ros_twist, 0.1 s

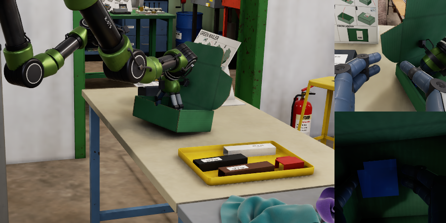R 632 41 832, 0 0 -100, 0 -100 0, 68, tips 0 -60 145, 12 26 145, -12 25 144. L 628 194 1010, 79 -39 -47, -44 -90 1, 32, tips 0 25 145, 12 -23 146, -12 -24 147. Base. Camera -621 -1474 1384, 61 74 -26, 78 -63 3

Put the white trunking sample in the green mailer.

right_twist: {linear: {x: -0.005, y: 0.005, z: 0.083}, angular: {x: 0.00, y: 0.00, z: 0.00}}
right_gripper: {position: 0.069}
right_thumb: {thumb_x: 0.000, thumb_y: 0.000, thumb_z: 0.000}
right_index: {index_x: 0.000, index_y: 0.010, index_z: 0.009}
right_middle: {middle_x: 0.000, middle_y: 0.011, middle_z: 0.009}
left_twist: {linear: {x: 0.000, y: 0.000, z: 0.000}, angular: {x: 0.00, y: 0.00, z: 0.00}}
left_gripper: {position: 0.032}
left_thumb: {thumb_x: 0.000, thumb_y: 0.000, thumb_z: 0.000}
left_index: {index_x: 0.000, index_y: 0.000, index_z: 0.000}
left_middle: {middle_x: 0.000, middle_y: 0.000, middle_z: 0.000}
cmd_vel: {linear: {x: 0.000, y: 0.000}, angular: {z: 0.00}}
